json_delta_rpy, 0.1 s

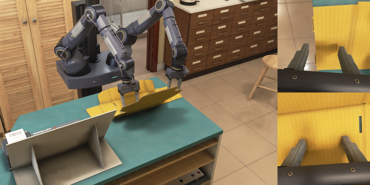R 532 -2 897, 26 -1 -96, -2 -100 0, 69. L 514 287 910, 0 -8 -100, -10 -99 8, 55. Base. Camera 1795 -643 1884, -74 40 -54, 47 88 2

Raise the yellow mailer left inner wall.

{"left": {"position": {"x": 0.7, "y": -1.0, "z": -5.8}, "rotation": {"roll": -0.5, "pitch": -0.3, "yaw": 0.0}}}
